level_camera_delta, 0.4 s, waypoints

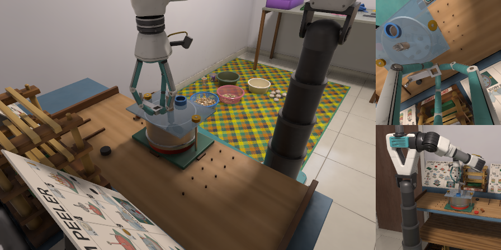R -81 343 522, 0 100 -1, -21 -1 -98, 22, tips 0 -22 198, 8 5 196, -19 10 199. Base. Camera 567, -1 60 80, 100 2 0

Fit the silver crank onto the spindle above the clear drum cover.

R500486608501497499485t499518495i499498500m517477490 B500500500
